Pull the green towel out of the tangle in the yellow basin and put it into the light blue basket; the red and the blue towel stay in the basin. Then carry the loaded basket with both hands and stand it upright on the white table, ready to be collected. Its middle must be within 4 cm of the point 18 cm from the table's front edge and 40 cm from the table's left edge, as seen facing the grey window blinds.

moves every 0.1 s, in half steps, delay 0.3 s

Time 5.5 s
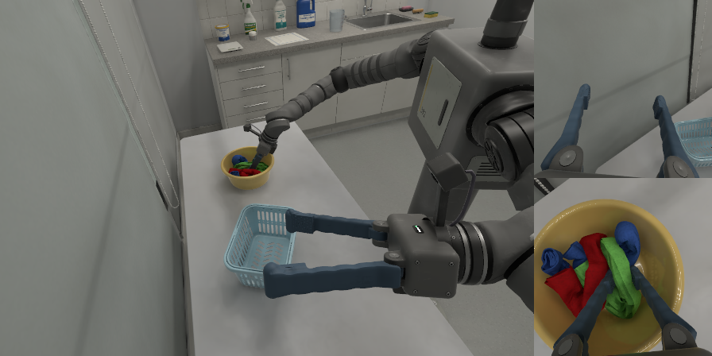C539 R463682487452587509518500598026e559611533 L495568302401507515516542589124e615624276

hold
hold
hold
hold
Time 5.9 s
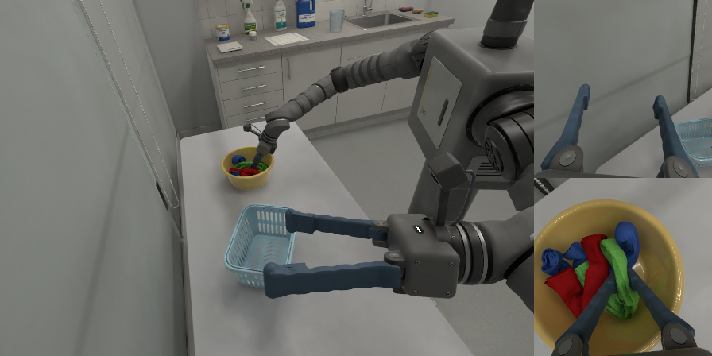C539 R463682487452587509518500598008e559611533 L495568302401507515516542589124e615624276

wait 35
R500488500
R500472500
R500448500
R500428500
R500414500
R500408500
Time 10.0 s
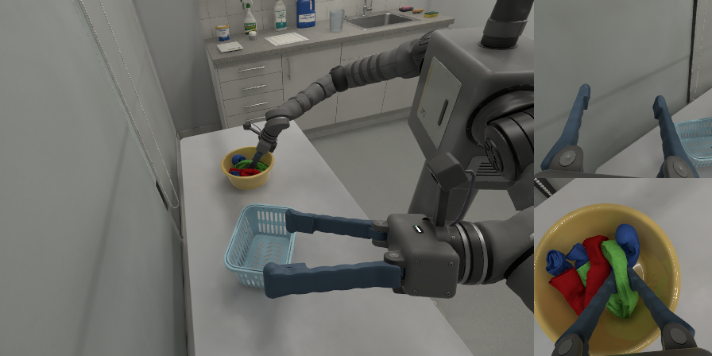C539 R463679487452587509518500598008e559610533 L495568302401507515516542589124e615624276

R500404500
R500402500
R500400500
R500398500
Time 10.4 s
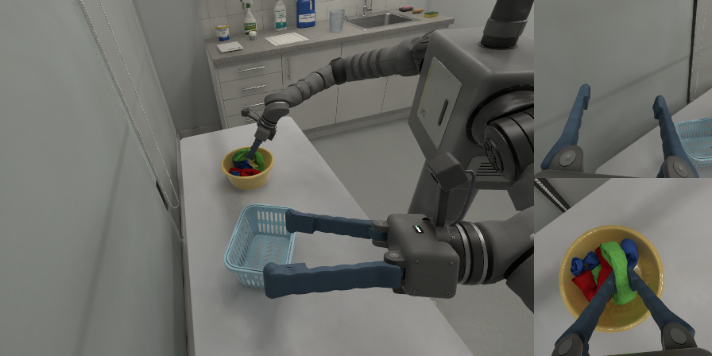C539 R463664487452587509518500598008e558603536 L495568302401507515516542589124e615624276

R500394500
R500390500
R500388500
R500386500
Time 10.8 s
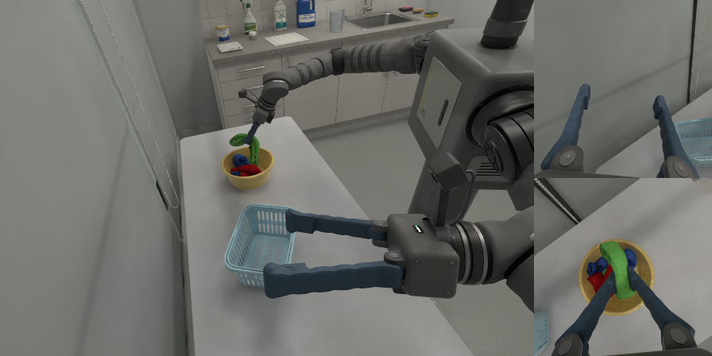C539 R463645487452587509518500598008e556594538 L495568302401507515516542589124e615624276

R500392500
R500402500
R500422500
R500442500
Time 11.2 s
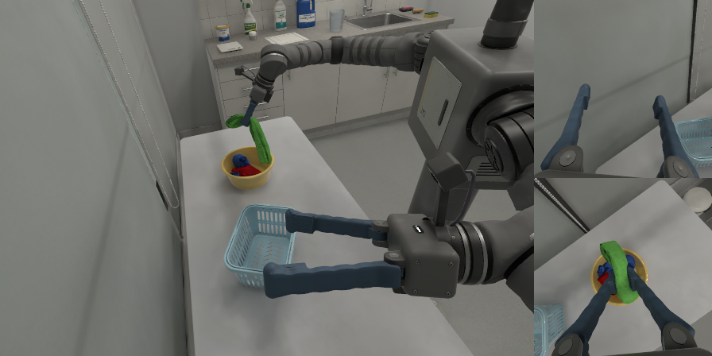C539 R463625487452587509518500598008e554584539 L495568302401507515516542589124e615624276

R500464500
hold
hold
hold
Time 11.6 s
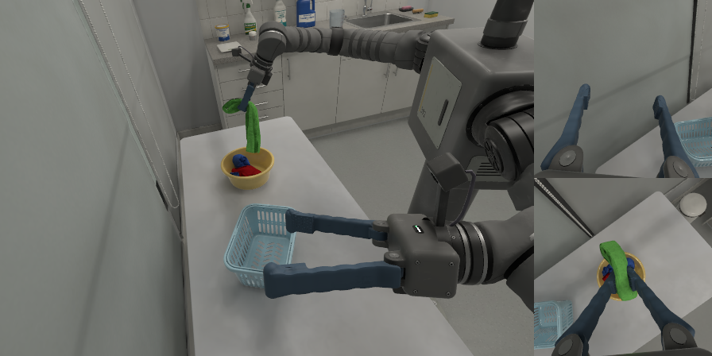C539 R463611487452587509518500598008e552575538 L495568302401507515516542589124e615624276

hold
hold
hold
hold
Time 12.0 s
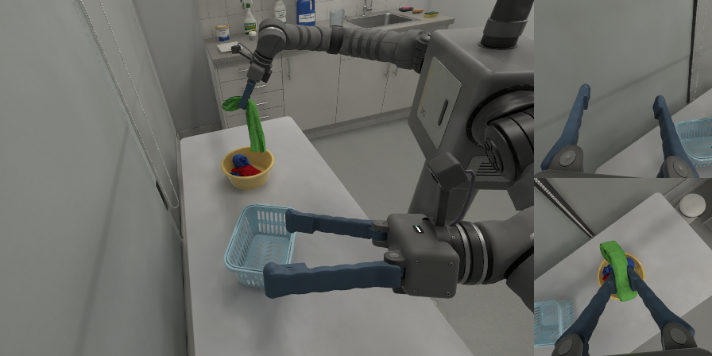C539 R463610487452587509518500598008e552574538 L495568302401507515516542589124e615624276

hold
hold
hold
hold
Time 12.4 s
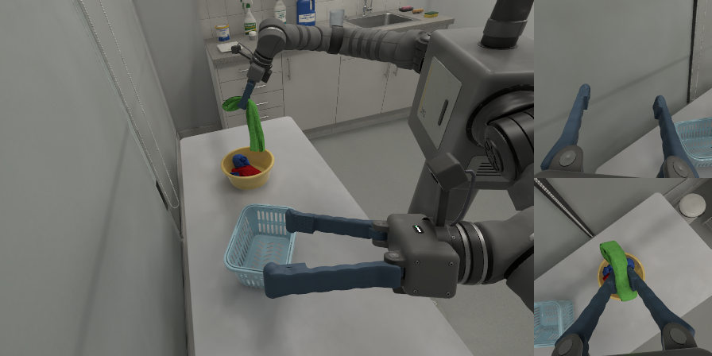C539 R463610487452587509518500598008e552574538 L495568302401507515516542589124e615624276

hold
hold
hold
hold
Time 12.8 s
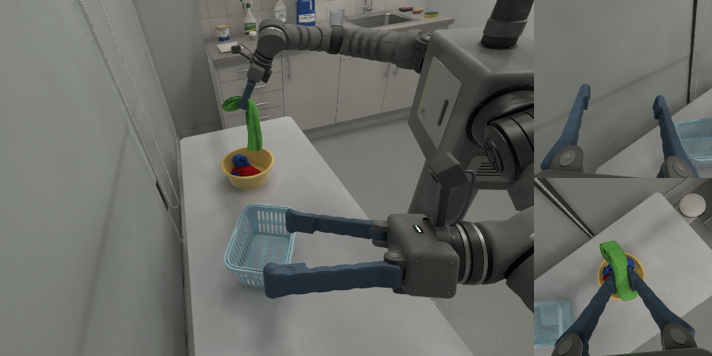C539 R463610487452587509518500598008e552574538 L495568302401507515516542589124e615624276

hold
hold
hold
hold
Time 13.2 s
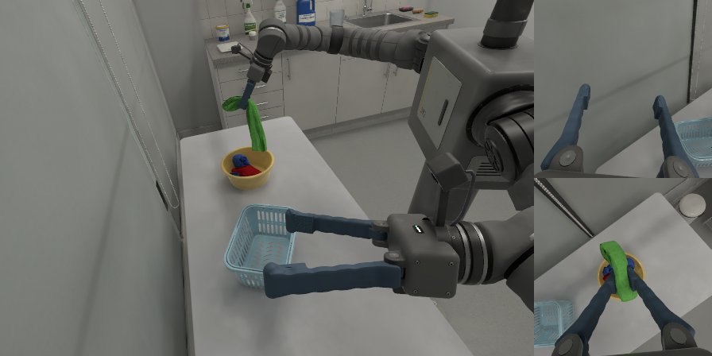C539 R463610487452587509518500598008e552574538 L495568302401507515516542589124e615624276

hold
hold
hold
hold
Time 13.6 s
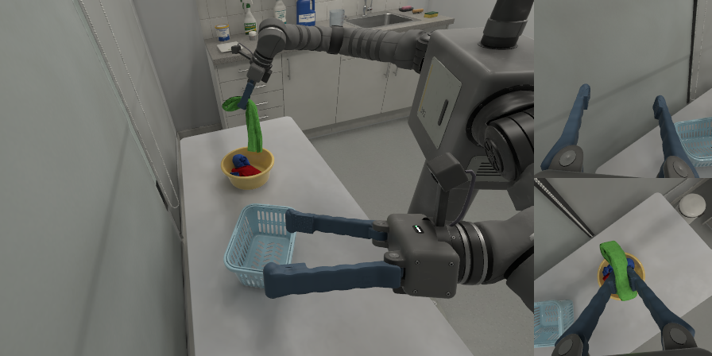C539 R463610487452587509518500598008e552574538 L495568302401507515516542589124e615624276

hold
hold
hold
hold
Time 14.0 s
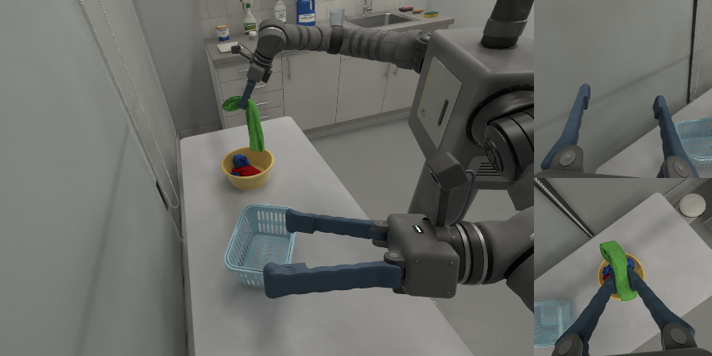C539 R463610487452587509518500598008e552574538 L495568302401507515516542589124e615624276

hold
hold
hold
hold
